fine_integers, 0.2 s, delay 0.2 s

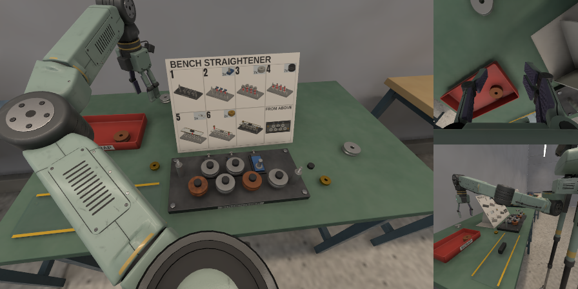R 824 176 140, 0 0 -100, -58 -81 0, 68. Base. Head -7 49. Camera 233 -10 496, 66 -8 -75, -12 -99 0
82396,17553,13990,-29891,9583,-56,6795,0,0,0,-1203,8484

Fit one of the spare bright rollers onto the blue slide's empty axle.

82438,17601,13922,-29906,9574,-53,6795,5608,3209,-94,-1206,8484
